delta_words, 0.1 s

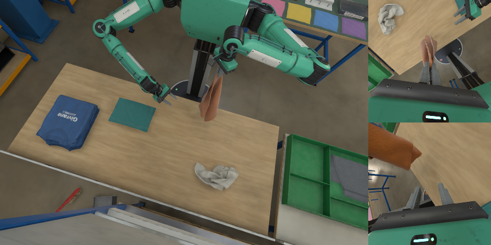R 5 1074 581, 67 74 -10, -64 50 -58, 43. L 219 721 542, 0 100 0, -48 0 88, 3. Base. Camera 2123, 7 93 37, 100 -8 0

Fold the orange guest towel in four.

R right 6 up 16 away 1 tipnear 6 ccw 4 tipright 4 L right 0 cw 5 open 2 B500500500
